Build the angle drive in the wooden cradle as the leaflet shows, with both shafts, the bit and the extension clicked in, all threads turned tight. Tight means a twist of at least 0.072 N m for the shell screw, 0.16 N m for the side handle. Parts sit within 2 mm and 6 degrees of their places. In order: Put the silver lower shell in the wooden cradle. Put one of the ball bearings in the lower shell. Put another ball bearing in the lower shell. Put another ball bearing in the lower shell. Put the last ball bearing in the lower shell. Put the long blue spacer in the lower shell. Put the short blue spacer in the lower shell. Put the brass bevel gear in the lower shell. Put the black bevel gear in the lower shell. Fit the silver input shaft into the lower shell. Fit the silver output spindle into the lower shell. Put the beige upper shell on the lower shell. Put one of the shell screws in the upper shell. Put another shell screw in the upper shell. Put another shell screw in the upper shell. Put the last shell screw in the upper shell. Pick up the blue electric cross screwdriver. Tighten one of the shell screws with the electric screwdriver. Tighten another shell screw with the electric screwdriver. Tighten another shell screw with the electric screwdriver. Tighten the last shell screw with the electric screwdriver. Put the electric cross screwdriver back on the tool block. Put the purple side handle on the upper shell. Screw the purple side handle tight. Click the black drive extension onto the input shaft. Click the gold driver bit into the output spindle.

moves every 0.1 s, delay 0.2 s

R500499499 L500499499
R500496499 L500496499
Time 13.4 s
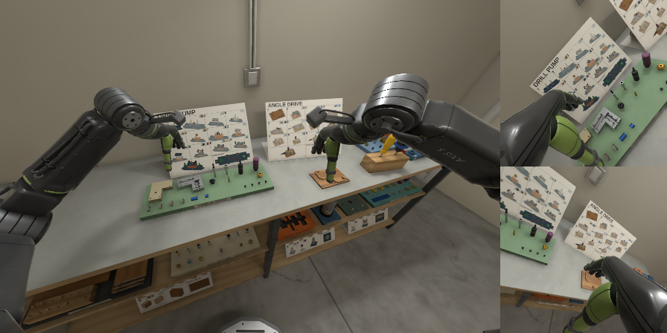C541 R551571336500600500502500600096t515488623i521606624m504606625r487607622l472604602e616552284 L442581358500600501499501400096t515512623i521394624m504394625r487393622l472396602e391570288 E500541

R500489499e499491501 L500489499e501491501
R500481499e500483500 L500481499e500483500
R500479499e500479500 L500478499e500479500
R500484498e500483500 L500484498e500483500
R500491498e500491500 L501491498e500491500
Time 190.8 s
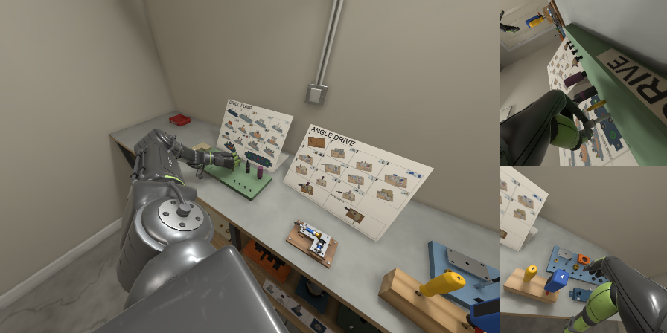C540 R618570250500600500583500556096t515488623i521606624m504606625r487607622l472604602e613552167 L487631420561526575422500563001t515465624i516442626m507455564r490459557l478459552e438565346 E555540

L500494498r500499499l500499499
L500490498
L499487499
L500487498
L503483497500500501500
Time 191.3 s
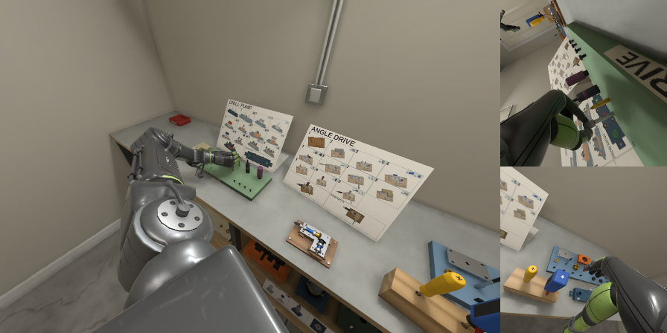C540 R618570250500600500583500556096t515488623i521606624m504606625r487607622l472604602e613552167 L487629420561526575422500563001t515465624i516442626m507455563r490458556l478458551e436563345 E555540

L508480495501501502500
L518475491505503501500
L530471486509504500500
L541469481514503498500
L546468477519502496500
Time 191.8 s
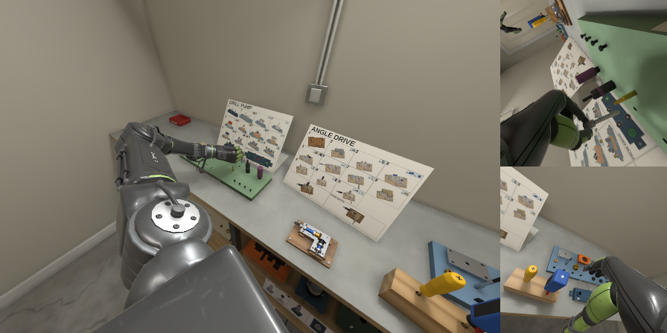C540 R618570250500600500583500556096t515488623i521606624m504606625r487607622l472604602e613552167 L493619417562523575424496565001t515465624i516442626m507455563r490458556l478458551e430558342 E555540

L551468475522500495500
L550471476522496496500
Re501500501 L543477478519493498500e499505499
L536481480516492500500
L531483482514491501500
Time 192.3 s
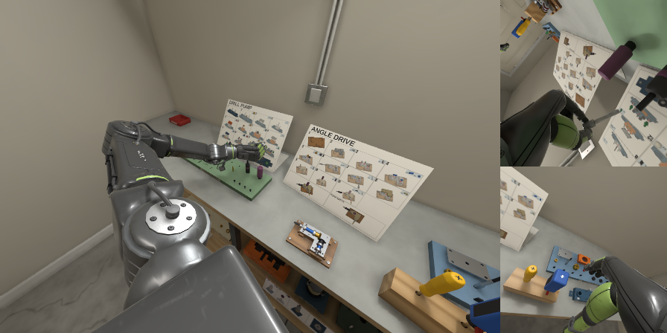C540 R618570250500600500583500556096t515488623i521606624m504606625r487607622l472604602e613551167 L518602406561492579422478558001t515465624i516442626m507455563r490458556l478458551e425555339 E555540

L529485482512491503500
L526488484510491506500
L524489485509491507500
L523489485509491508500
L523490484509490509500t503482494r499499500
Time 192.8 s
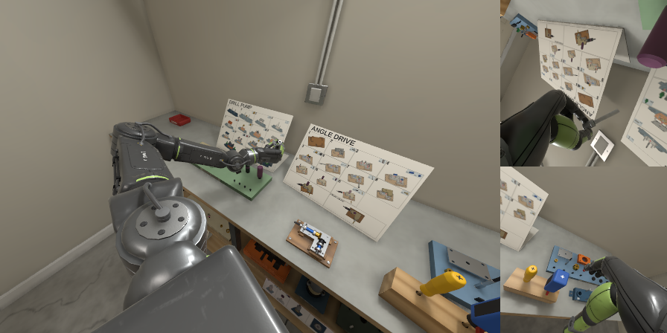C540 R618569250500600500583500556096t515488623i521606624m504606625r487607622l472604602e613551167 L535593397548476584416461537001t515465624i516442626m507455563r490458556l478458551e429557341 E555540

L524491481508490512500
L525494477506490515500e527500516
L526494475506490516500e534497518
L526498468506491521500e542494519
L525506455505492529500
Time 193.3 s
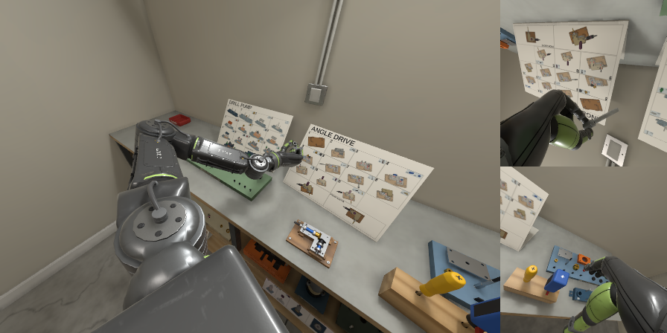C540 R618570250500600500583500556096t515488623i521606624m504606625r487607622l472604602e613551167 L548589387539473588422440516001t516465625i516442626m507455563r489457556l478458551e442558348 E555540

L519512447504496535500
L510515449504501537500
L502516454504506537500
L497516459503509536500e538486502
L495516463503511535500
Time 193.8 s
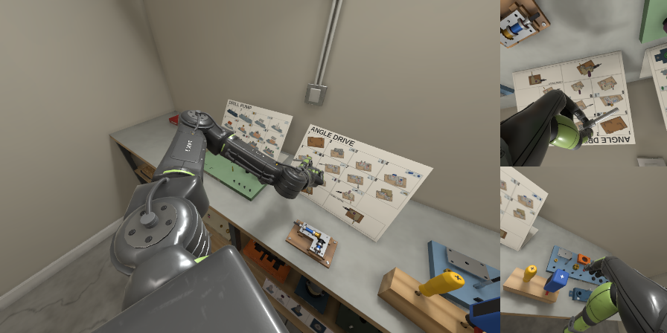C540 R618570250500600500583500556096t515488623i521606624m504606625r487607622l472604602e613551167 L556595365546488588464407506001t516465625i516442626m507455563r489457556l478458551e462555355 E555540

L495514466503514534500
L495514468502516533500
L495513469502517533500
L495513469502518532500
L495513470501519531500
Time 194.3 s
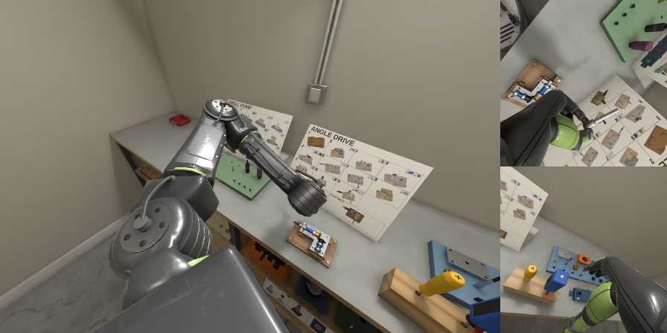C540 R618570250500600500583500556096t515488623i521606624m504606625r487607622l472604602e613551167 L554606344567522571533406498001t516465625i516442626m507455563r489457556l478458551e483546354 E555540

L495513470501520531500
L495513470500520530500
L495513469500521530500
L495514467499521530500
L495515466499521531500e542497481
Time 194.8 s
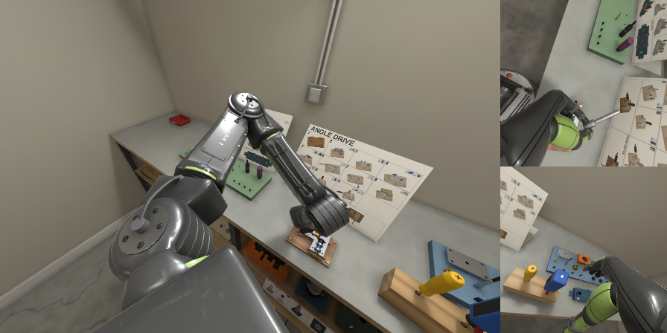C540 R618570250500600500583500556096t515488623i521606624m504606625r487607622l472604602e613551167 L551615327565560546574438474001t516465625i516442626m507455563r489457556l478458551e500542349 E555540

L495517464498521531500e544501477
L495520462497519531500
L494524459496518531500
L494524461497514527500
L494524464497509521500
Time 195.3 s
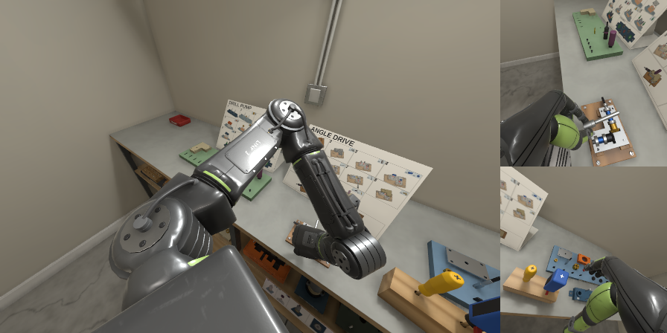C540 R618570250500600500583500556096t515488623i521606624m504606625r487607622l472604602e612551167 L548625309538589526583479448001t516465625i516442626m507455563r489457556l478458551e519543340 E555540

L494522473498504513500
L495517484500501505500
L496511493
L498504498
hold
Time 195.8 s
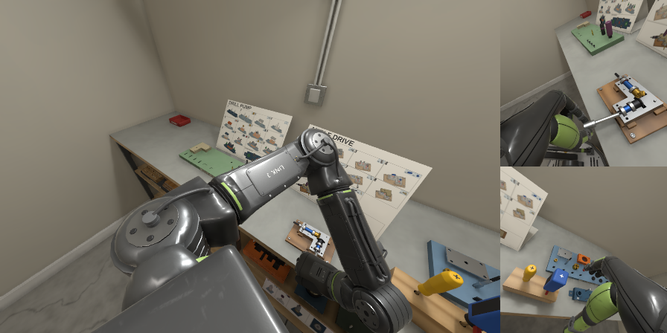C540 R618570250500600500583500556096t515488623i521606624m504606625r487607622l472604602e612551167 L544637294515597521579501439001t516465625i516442626m507455563r489457556l478458551e534556326 E555540

hold
hold
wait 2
L498500502t501482494
hold
hold
